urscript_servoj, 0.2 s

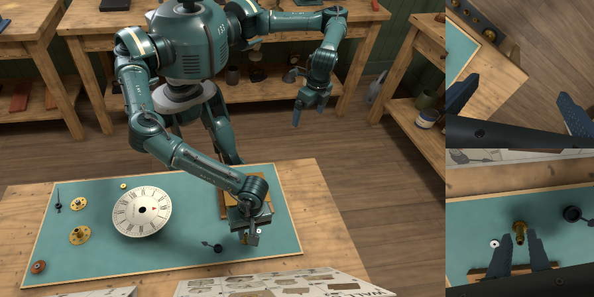R joints 85 22 -101 53 94 -78 -127, 604 -191 857, 0 -1 -100, -37 -93 1, 22. L joints 99 48 -94 108 -83 91 -120, 439 197 992, 0 0 -100, 0 100 0, 110. Torso joints 383. Base. Camera 880 -482 1632, -55 40 -73, 58 81 1
servoj([1.4900, 0.3766, -1.7651, 0.9249, 1.6397, -1.3549, -2.2158]) # right
rq_move(205) # right
servoj([1.7333, 0.8365, -1.6379, 1.8797, -1.4512, 1.5889, -2.1009]) # left
rq_move(0) # left
set_torso([0.383])
set_base([0.000, 0.000, 0.0000])

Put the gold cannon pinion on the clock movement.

servoj([1.4632, 0.3684, -1.7642, 0.9074, 1.6274, -1.3324, -2.2221]) # right
set_base([0.000, 0.000, -0.0003])
